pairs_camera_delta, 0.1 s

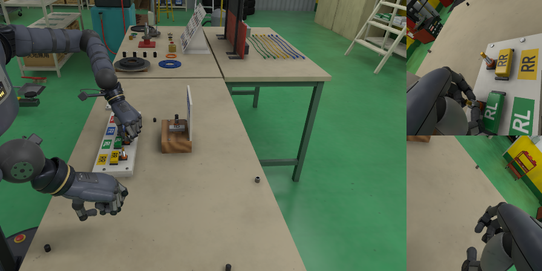R -213 168 660, 2 84 55, 88 -28 39, 15, tips 17 26 106, 17 68 108, 7 44 74, -10 40 66, -21 39 59. L -265 18 1067, 0 87 50, -73 -34 60, 4, tips 18 -33 107, 18 -59 108, 6 -43 74, -10 -41 66, -22 -39 59. Base. Camera 621, 3 -85 -52

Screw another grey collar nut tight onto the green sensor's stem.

R: position x=+0 y=+0 z=+0 grip=-1 thumb thumb_x=+0 thumb_y=-1 thumb_z=+1 index index_x=+0 index_y=+0 index_z=+0 middle middle_x=+0 middle_y=+0 middle_z=+0 ring ring_x=+0 ring_y=+0 ring_z=+0 little little_x=+0 little_y=+0 little_z=+0 | L: position x=+0 y=+0 z=+0 rotation rx=-0.5 ry=+13.2 rz=+8.1 grip=-3 thumb thumb_x=+0 thumb_y=-3 thumb_z=-3 index index_x=+1 index_y=+4 index_z=-3 middle middle_x=+0 middle_y=+0 middle_z=-2 ring ring_x=+0 ring_y=+0 ring_z=-2 little little_x=+1 little_y=+0 little_z=-2 | base forward=+0 left=+0 turn_left=+0.0
